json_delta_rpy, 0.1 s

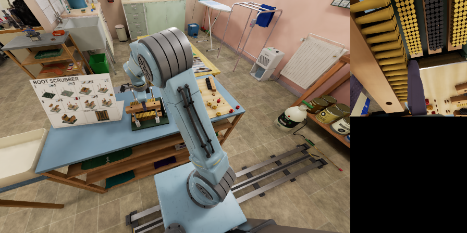R 541 166 181, 0 0 -100, 100 -8 0, 59. Base. Head -19 52. Camera 11 161 665, 59 -20 -78, -32 -95 0

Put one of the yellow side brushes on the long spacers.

{"arm": {"position": {"x": 0.0, "y": 0.5, "z": -0.4}, "grip": 0.69}}
